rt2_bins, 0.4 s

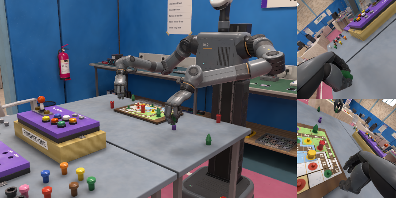R 420 -481 93, 1 2 -100, 84 54 2, 32, tips 17 22 123, 26 71 124, 6 71 125, -13 40 66. L 667 83 120, 3 -1 -100, -99 16 -3, 14, tips 16 -31 124, 25 -62 125, 6 -60 124, -13 -41 57. Base. Camera 1618 742 511, -74 -62 -25, -64 77 0

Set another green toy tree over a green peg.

0 132 72 114 129 127 97 169 128 128 128 128 128 128 128 128 128 128 128 128 77 74 128 129 128 86 255 128 128 128 128 128 128 128 128 128 128 128 128 128 128 128
